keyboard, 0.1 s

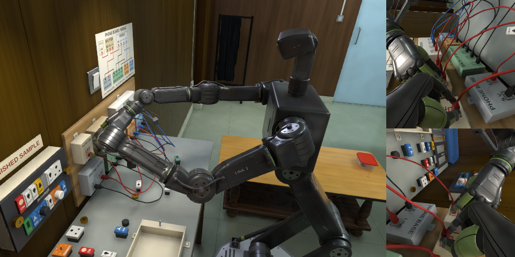R -316 551 930, -73 68 3, -7 -3 -100, 0, tips 20 37 124, 16 60 126, 6 45 63, -10 43 56, -22 42 51. L -331 557 842, -73 66 16, -21 1 -98, 1, tips 19 -36 124, 20 -59 126, 7 -45 63, -10 -43 56, -23 -42 50. Base. Camera 794, 2 46 89, 100 -5 0

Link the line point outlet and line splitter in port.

R> d1 x1 thumb 1 -4 2 index 0 5 3 L> x1 thumb 0 4 2 index 1 -3 2
